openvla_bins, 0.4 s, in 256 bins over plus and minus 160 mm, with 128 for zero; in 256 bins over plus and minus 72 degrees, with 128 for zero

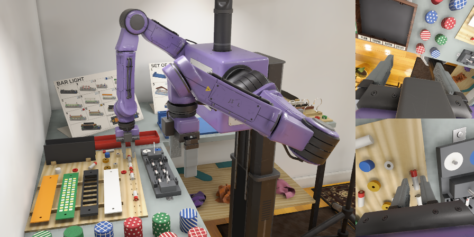R -206 152 1527, 2 93 36, 98 -9 18, 26. L 12 103 872, 1 93 36, -33 -33 88, 94. Base. Camera 1540, -1 -93 -36

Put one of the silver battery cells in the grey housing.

128 132 130 128 128 128 70 128 128 128 128 128 128 255 128 128 128
